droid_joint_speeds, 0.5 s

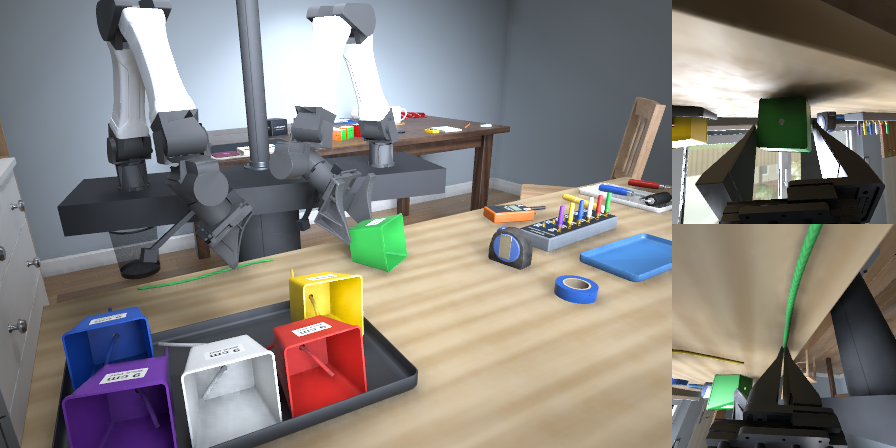R joints 23 30 122 24 56 -82, 344 -116 14, -16 54 -83, -96 -28 0, 2. L joints 51 28 130 11 149 82, 361 129 44, 73 47 -50, -58 81 -8, 75. Camera 1145 -143 364, -90 26 -34, 29 96 -3

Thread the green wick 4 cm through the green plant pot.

[0.00, 0.00, 0.00, -0.01, 0.00, 0.00, 1.00, 0.12, 0.04, -0.11, 0.33, -0.01, 0.27, 0.00]
